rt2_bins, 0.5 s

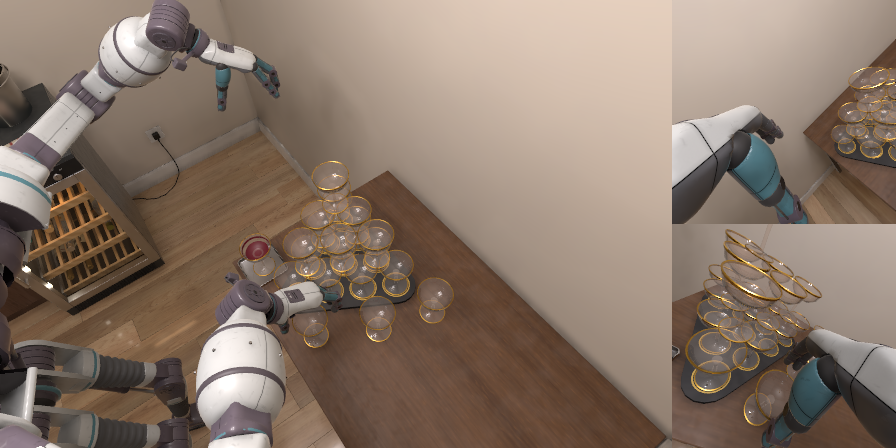R 603 -57 122, 0 0 -100, 98 20 0, 110, tips 21 -7 153, 30 123 155, 6 123 155. L 620 445 405, 0 0 -100, -100 0 0, 119, tips 21 13 152, 30 -130 154, 6 -130 154. Camera 644 -530 1123, 8 58 -81, 95 -29 -11

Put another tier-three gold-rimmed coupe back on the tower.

0 128 128 112 128 128 128 20 128 128 128 128 128 128 128 128 128 128 128 128 128 128 128 0 128 128 128 128 128 128 128 128 128
